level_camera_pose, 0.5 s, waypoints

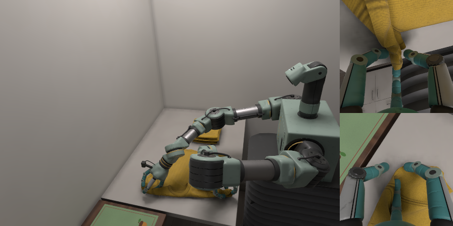R -191 839 806, -63 76 -16, 18 35 92, 35, tips 0 -24 146, 21 13 147, -23 14 147. L 177 836 754, 36 93 4, -4 -3 100, 33, tips 0 24 147, 21 -13 147, -21 -12 146. Base. Camera 871, -5 48 88, 100 10 0
R452710452437576484518535592035t500500500i500500500m500500500 L544709439536593504496497600033t500500500i500500500m500500500 B500500500

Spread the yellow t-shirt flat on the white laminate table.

R452709451437576484518535592034t500499500m500498500 L544708439536593504496497600033t500501500i499500500
